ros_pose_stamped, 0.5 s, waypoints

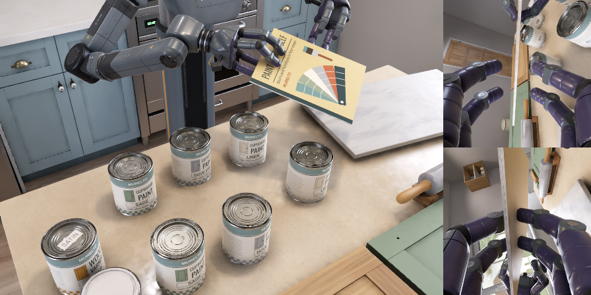R 633 -123 1193, 76 63 -14, -27 12 -95, 0, tips 22 -9 173, 22 7 172, -22 7 172, -22 -9 173. L 618 48 1203, 58 -76 -27, -42 0 -91, 40, tips 22 29 176, 22 -30 176, -22 -30 176, -22 30 176. Camera 1415 -780 1690, -67 42 -61, 53 85 0
right_pose: {position: {x: 0.6327, y: -0.1227, z: 1.1930}, orientation: {x: -0.633, y: 0.411, z: -0.198, w: 0.626}}
right_gripper: {position: 0.0000}
right_thumb: {thumb_x: 0.0221, thumb_y: -0.0093, thumb_z: 0.1732}
right_index: {index_x: 0.0221, index_y: 0.0069, index_z: 0.1722}
right_middle: {middle_x: -0.0221, middle_y: 0.0070, middle_z: 0.1716}
right_ring: {ring_x: -0.0221, ring_y: -0.0092, ring_z: 0.1730}
left_pose: {position: {x: 0.6180, y: 0.0476, z: 1.2028}, orientation: {x: -0.378, y: 0.702, z: -0.596, w: 0.095}}
left_gripper: {position: 0.0398}
left_thumb: {thumb_x: 0.0221, thumb_y: 0.0291, thumb_z: 0.1762}
left_index: {index_x: 0.0221, index_y: -0.0298, index_z: 0.1759}
left_middle: {middle_x: -0.0221, middle_y: -0.0299, middle_z: 0.1759}
left_ring: {ring_x: -0.0221, ring_y: 0.0298, ring_z: 0.1759}

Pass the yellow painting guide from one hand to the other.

right_pose: {position: {x: 0.6332, y: -0.1230, z: 1.1931}, orientation: {x: -0.630, y: 0.410, z: -0.198, w: 0.630}}
right_thumb: {thumb_x: 0.0221, thumb_y: 0.0171, thumb_z: 0.1567}
right_index: {index_x: 0.0221, index_y: -0.0301, index_z: 0.1482}
right_middle: {middle_x: -0.0221, middle_y: -0.0266, middle_z: 0.1510}
right_ring: {ring_x: -0.0221, ring_y: 0.0292, ring_z: 0.1468}
left_pose: {position: {x: 0.6512, y: 0.0031, z: 1.1889}, orientation: {x: -0.363, y: 0.704, z: -0.601, w: 0.105}}
left_gripper: {position: 0.0233}
left_thumb: {thumb_x: 0.0221, thumb_y: 0.0195, thumb_z: 0.1758}
left_index: {index_x: 0.0221, index_y: -0.0214, index_z: 0.1759}
left_middle: {middle_x: -0.0221, middle_y: -0.0214, middle_z: 0.1759}
left_ring: {ring_x: -0.0221, ring_y: 0.0213, ring_z: 0.1759}
